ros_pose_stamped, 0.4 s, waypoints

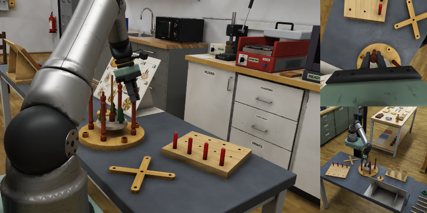R 493 420 170, 16 -28 -95, -87 -49 -1, 19. Base. Camera -90 -484 494, 58 75 -31, 80 -60 5
pose: {position: {x: 0.4934, y: 0.4203, z: 0.1704}, orientation: {x: 0.852, y: -0.498, z: 0.142, w: 0.080}}
gripper: {position: 0.0191}
base: {forward: 0.0000, left: 0.0000, turn_left: 0.000}

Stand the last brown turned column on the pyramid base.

pose: {position: {x: 0.4936, y: 0.4203, z: 0.1699}, orientation: {x: 0.852, y: -0.498, z: 0.141, w: 0.079}}
gripper: {position: 0.0361}
base: {forward: 0.0000, left: -0.0006, turn_left: 0.000}
